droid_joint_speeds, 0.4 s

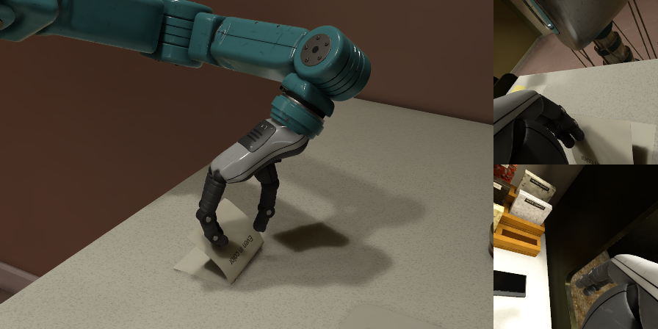R joints 113 5 -95 95 -110 86 -88, 484 52 213, 0 0 -100, 100 0 0, 96, tips 15 -12 123, 21 106 124, 4 106 125. L joints -48 56 60 103 109 -101 -95, 200 502 56, 0 -1 -100, -9 100 -1, 40, tips 15 -20 124, 21 -74 125, 4 -76 125. Torso joints 343. Camera 855 221 470, -83 36 -42, 39 92 3

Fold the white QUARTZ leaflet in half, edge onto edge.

[0.00, 0.00, 0.00, 0.00, 0.00, 0.00, 0.00, 0.00, 0.000, 0.000, 0.000, 0.000, 0.000, 0.000, 0.000, 0.000, 0.000, 0.00, -0.38, 0.18, 0.21, -0.16, 0.37, 0.77, 0.64, 0.000, -0.006, 0.000, 0.000, 0.006, 0.000, 0.000, 0.008, 0.000, 0.000]
